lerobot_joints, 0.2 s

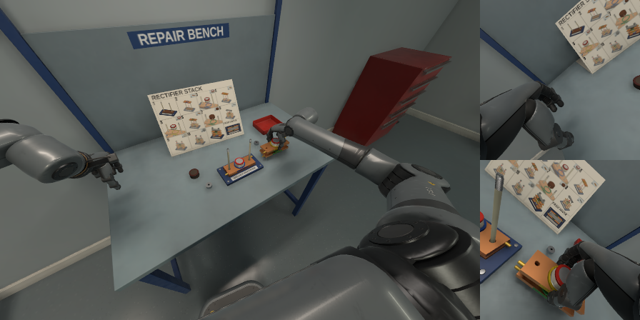R joints 25 66 -29 92 63 -50 10, 637 -399 64, 1 1 -100, 98 21 1, 50, tips 16 14 123, 27 80 125, 6 80 124, -13 40 61. L joints 77 88 -79 112 -113 56 -120, 558 247 172, 1 -1 -100, -99 -13 -1, 53, tips 17 -11 123, 27 -81 125, 6 -81 124, -13 -40 66. Torso joints 689. Base. Head -20 47. Camera 124 -27 594, 64 -23 -73, -34 -94 0
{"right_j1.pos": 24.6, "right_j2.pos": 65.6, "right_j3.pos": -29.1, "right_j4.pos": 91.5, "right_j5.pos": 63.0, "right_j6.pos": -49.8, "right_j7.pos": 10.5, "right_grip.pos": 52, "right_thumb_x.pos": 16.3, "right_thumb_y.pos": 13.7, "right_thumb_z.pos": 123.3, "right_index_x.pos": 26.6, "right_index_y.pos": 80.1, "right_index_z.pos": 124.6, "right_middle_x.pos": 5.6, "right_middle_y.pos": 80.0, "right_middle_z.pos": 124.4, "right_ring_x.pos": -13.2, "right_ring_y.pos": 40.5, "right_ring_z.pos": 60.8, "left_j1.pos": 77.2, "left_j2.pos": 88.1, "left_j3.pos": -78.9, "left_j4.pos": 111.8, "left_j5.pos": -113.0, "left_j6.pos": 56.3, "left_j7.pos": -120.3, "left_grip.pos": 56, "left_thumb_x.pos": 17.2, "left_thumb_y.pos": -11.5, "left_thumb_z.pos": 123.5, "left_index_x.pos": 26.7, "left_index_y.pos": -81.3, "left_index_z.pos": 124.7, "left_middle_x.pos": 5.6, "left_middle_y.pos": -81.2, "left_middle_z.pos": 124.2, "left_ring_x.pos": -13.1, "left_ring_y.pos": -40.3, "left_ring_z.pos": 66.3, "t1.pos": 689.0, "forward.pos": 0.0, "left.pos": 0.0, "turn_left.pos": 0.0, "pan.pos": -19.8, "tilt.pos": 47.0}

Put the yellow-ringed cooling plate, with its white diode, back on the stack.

{"right_j1.pos": 24.7, "right_j2.pos": 65.9, "right_j3.pos": -28.9, "right_j4.pos": 91.9, "right_j5.pos": 63.3, "right_j6.pos": -50.2, "right_j7.pos": 10.6, "right_grip.pos": 37, "right_thumb_x.pos": 19.4, "right_thumb_y.pos": 45.5, "right_thumb_z.pos": 116.0, "right_index_x.pos": 25.6, "right_index_y.pos": 63.6, "right_index_z.pos": 122.1, "right_middle_x.pos": 5.6, "right_middle_y.pos": 64.5, "right_middle_z.pos": 120.5, "right_ring_x.pos": -13.2, "right_ring_y.pos": 41.0, "right_ring_z.pos": 58.3, "left_j1.pos": 77.2, "left_j2.pos": 88.1, "left_j3.pos": -78.9, "left_j4.pos": 111.7, "left_j5.pos": -113.0, "left_j6.pos": 56.3, "left_j7.pos": -120.4, "left_grip.pos": 56, "left_thumb_x.pos": 17.3, "left_thumb_y.pos": -11.0, "left_thumb_z.pos": 123.5, "left_index_x.pos": 27.1, "left_index_y.pos": -81.8, "left_index_z.pos": 124.7, "left_middle_x.pos": 5.6, "left_middle_y.pos": -81.9, "left_middle_z.pos": 124.2, "left_ring_x.pos": -13.3, "left_ring_y.pos": -40.3, "left_ring_z.pos": 65.9, "t1.pos": 689.0, "forward.pos": 0.0, "left.pos": 0.0, "turn_left.pos": 0.0, "pan.pos": -19.7, "tilt.pos": 47.0}
